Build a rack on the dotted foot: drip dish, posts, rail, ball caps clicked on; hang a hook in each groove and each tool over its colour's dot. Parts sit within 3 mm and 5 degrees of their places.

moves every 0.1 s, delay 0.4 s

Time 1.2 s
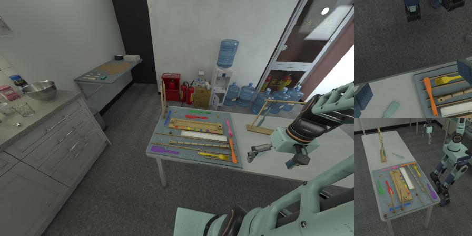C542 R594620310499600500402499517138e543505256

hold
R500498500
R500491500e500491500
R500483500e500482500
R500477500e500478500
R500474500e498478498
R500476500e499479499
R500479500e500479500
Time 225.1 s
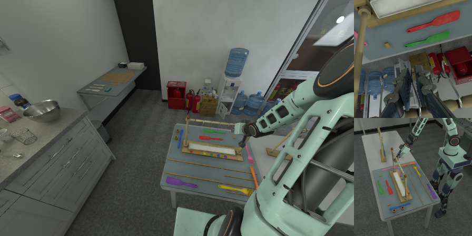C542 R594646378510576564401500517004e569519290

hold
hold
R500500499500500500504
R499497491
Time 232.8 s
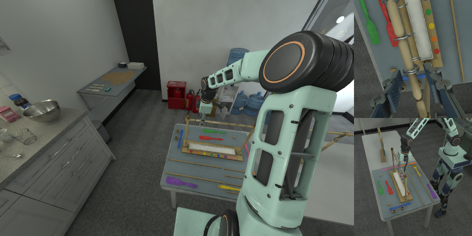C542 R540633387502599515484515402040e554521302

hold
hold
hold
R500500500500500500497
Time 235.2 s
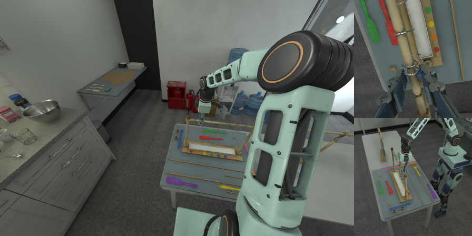C542 R537633387502599515484515402026e552521302

R489502501
R494504501
hold
R500501500
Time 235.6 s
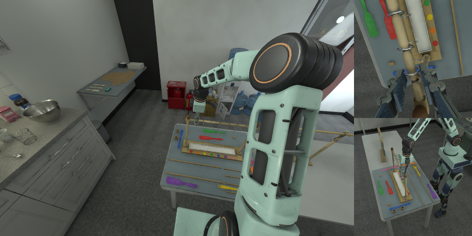C542 R531633389502599515484515402026e550522304

hold
hold
hold
hold
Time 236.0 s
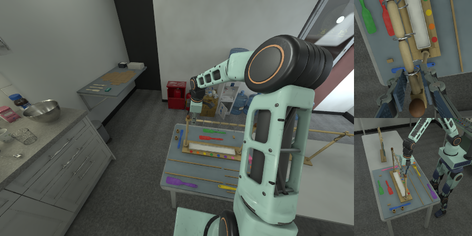C542 R528634389502599515484515402026e549523305

hold
hold
hold
R500501500
R500501500500500500512
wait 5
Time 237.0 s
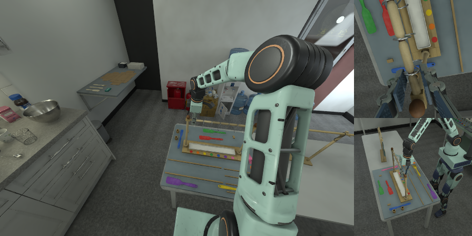C542 R528634389502599515484515402027e549523305

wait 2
R500488498
R500476495
R502468491503504501500
R506467488506509502488
R511466483510516505500
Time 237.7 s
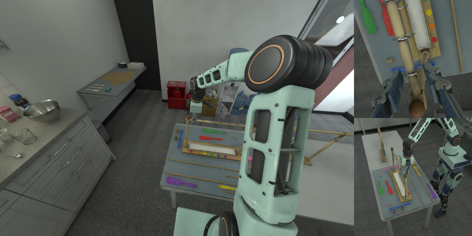C542 R528634389502599515484515402039e549523305

R514466479514521507500
R516467478516522507500
R515472478515522508500
R513488477512522510500
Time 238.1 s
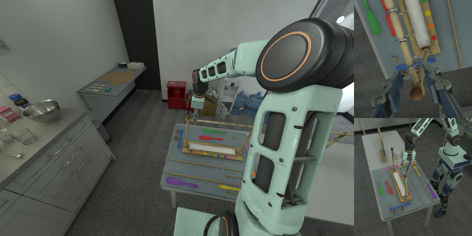C542 R529622385502598520477519405039e548516295

R510506474509523512500
R507523472507523514500
R505535470504523516500
R504540470503523516500
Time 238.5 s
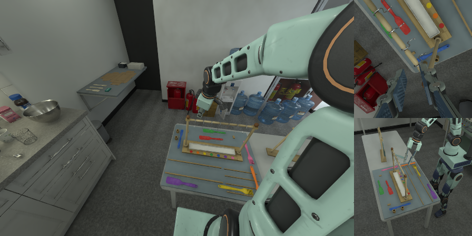C542 R535608376501591541445535424027e542506269

R504539474502523514500
R504530489502519511500
R503521506502515509500
R501519514502514508500e503504529
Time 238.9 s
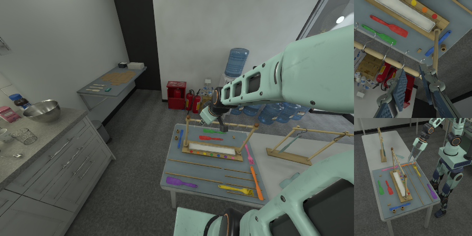C542 R539616364499586551416527453027e538505257

R501520521504516507500e494506536
R501525533507521507500
R503527539508521506500
R503521530506515504500
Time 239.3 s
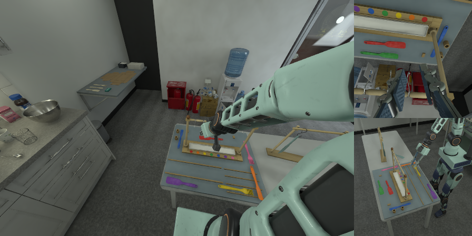C542 R541630359500583555403512481027e541505263

R503511517504510502500
R501503507
R499500502
hold
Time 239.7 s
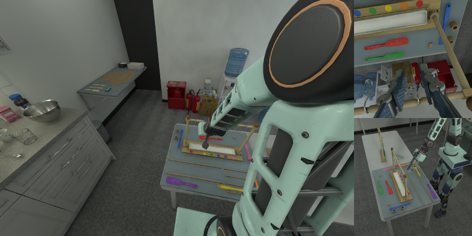C542 R541640371507579561400502508027e537510282

hold
hold
hold
hold
R501505511
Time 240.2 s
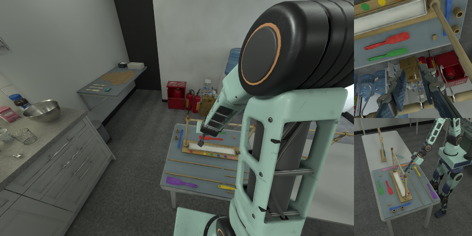C542 R542642376511577563402500517027e535513288

R502510521
R503510525
R503506522
R502502512
R501501504
hold
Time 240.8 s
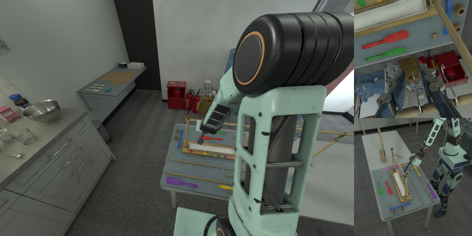C542 R542645381511577563401500517027e535515293

R500500500501500500474
hold
hold
hold
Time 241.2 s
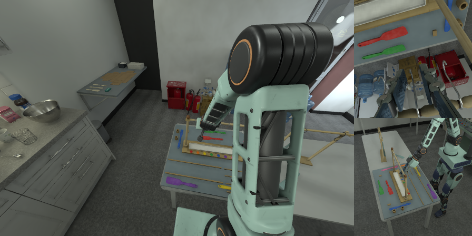C542 R543646386511577563402500517027e535517297

hold
hold
hold
hold
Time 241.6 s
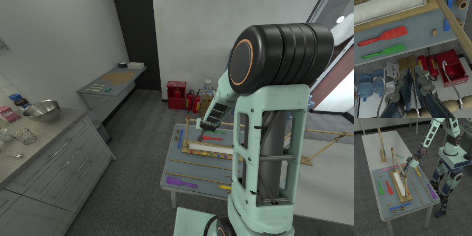C542 R543646386511577563401500517002e535518298

R500499500500500500516
hold
hold
hold
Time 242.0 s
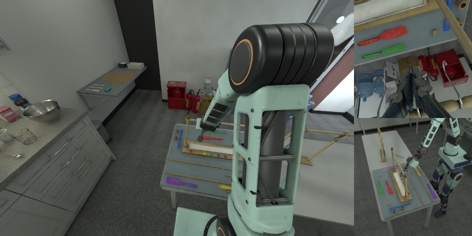C542 R543646386511576563402500517002e535518298

hold
hold
R498497488500500500504
R496495477499501501500
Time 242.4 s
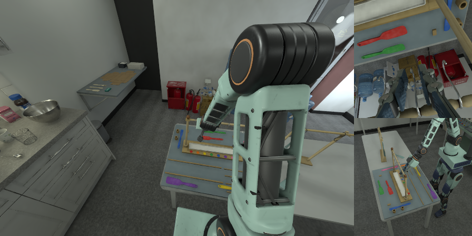C542 R543646386511577563402500517022e535517297

R495498473498504505500
R495505474495508510511
R497512477492512515500
R497516478490515519500
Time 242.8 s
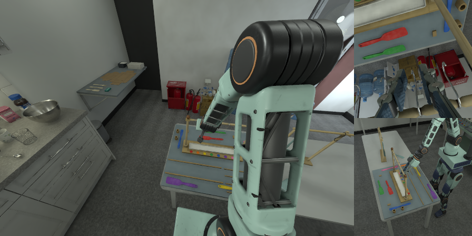C542 R543645383511577563402500517026e535517296

R497518480490516521500
R498518480490516522500
R498518480490516522500
R497517480489516521500
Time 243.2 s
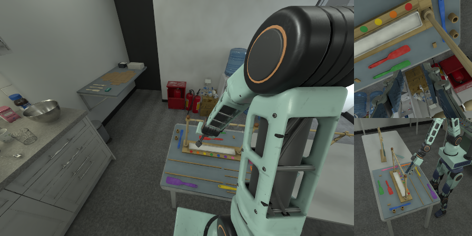C542 R541648372505583555406485532037e538514291

R496517480489516521500
R496517481490516521500
R498518480490516522500
R498518480490517522500
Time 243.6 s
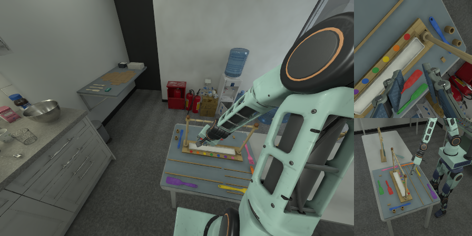C542 R539656363490590542426465557037e555516292

R497519478489517521500
R496521475489516520500
R495527469487516519500
R496532464485515518500
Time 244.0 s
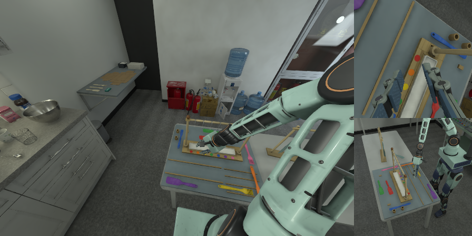C542 R538664354470590533457457579037e577524292

R495535459484514516500
R495537457483512513500
R495536458483511511500
R495533461485510510500
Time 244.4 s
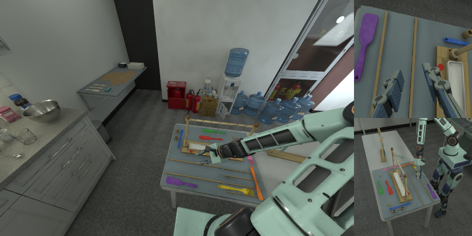C542 R536674342451583526491465593037e599539289

R497526470488507508500
R498517480492504505500
R498509490495502502500
hold
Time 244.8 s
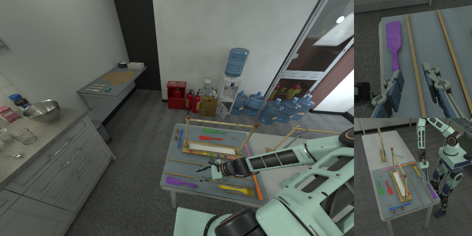C542 R534690324439577517514490598037e614559288

hold
hold
hold
hold
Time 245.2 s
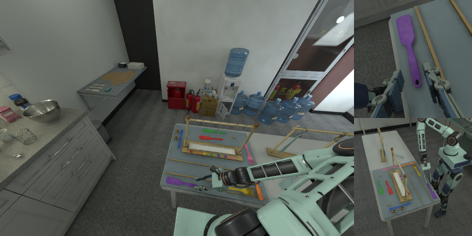C542 R533696316434574513520501598037e618569287

hold
R494507501
R488514502
R486516503
R488513503
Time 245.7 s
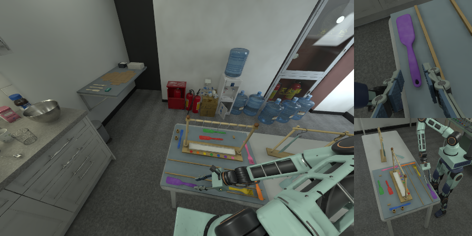C542 R533696316435575513520501598037e618568288

R492509502
R495507501
R495506501
R495506501
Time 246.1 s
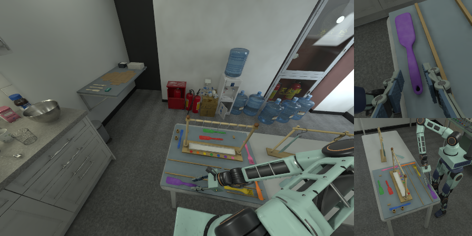C542 R527702317434574512520501598037e619578290

hold
R499501500
R499501500500500500474
hold
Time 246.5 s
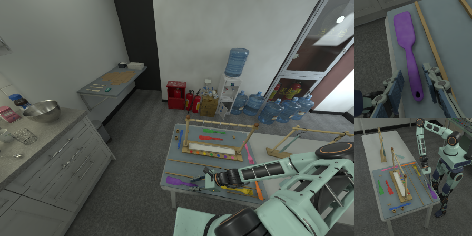C542 R525705318435575513520501598037e619581291

hold
hold
hold
R500500500500500500497
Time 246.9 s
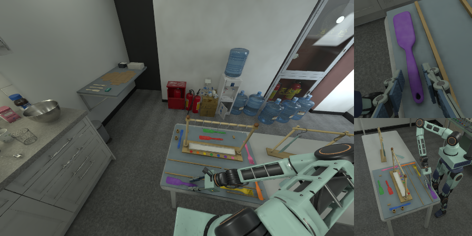C542 R525705318435574513520501598031e620583291

hold
R500500500500500500497
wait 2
R500488500
R502476501500499500500
R511470503502494497500
R520467506504488495500
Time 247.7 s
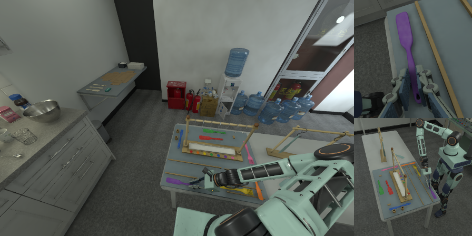C542 R525706318435575513520501598013e620583291

R532464510506482492500
R541462512508478489500
R545461514509476488500
R545462514509475488500
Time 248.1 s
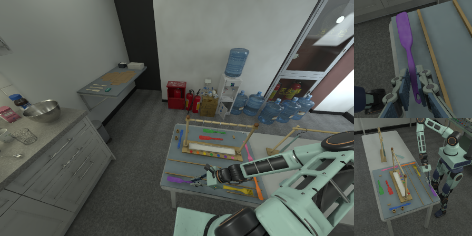C542 R528695319436576511514498599013e616571292

R545462513508475488500
R546461513508475488500
R546461514508475488500
R547462514509476488500
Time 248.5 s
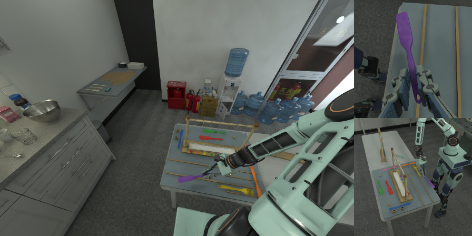C542 R546679324447585502480486597013e596540295

R547462514509476488500
R546463516508475488500
R540468524507474488500
R534475533505474488500
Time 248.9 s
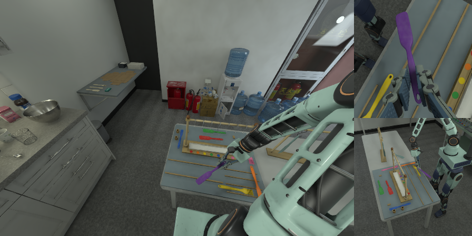C542 R565661330464593497444481580013e580523288

R525485543503474488500e502507516
R516494548501476489500
R509499541500481491500
R505501530500487494500
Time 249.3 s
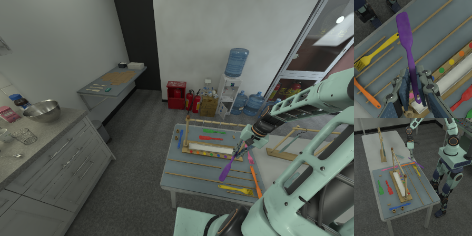C542 R584646339482598498415486550013e573517282

R502501515501494497500
hold
hold
R500500500
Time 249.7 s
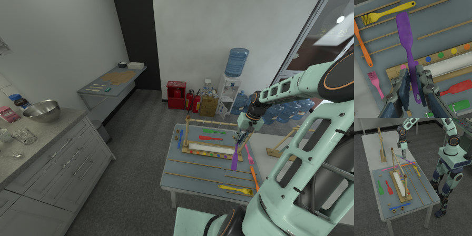C542 R590644357497600495402498520013e574521290

hold
hold
hold
R502502506
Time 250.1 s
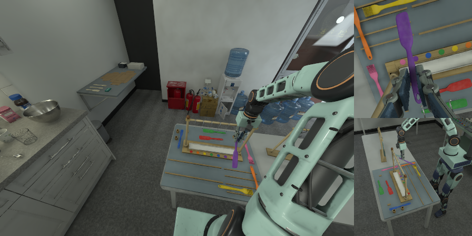C542 R590644360499600496401500517013e574523293

R503505513
R503506515
R503505513
R502504509
R501506506
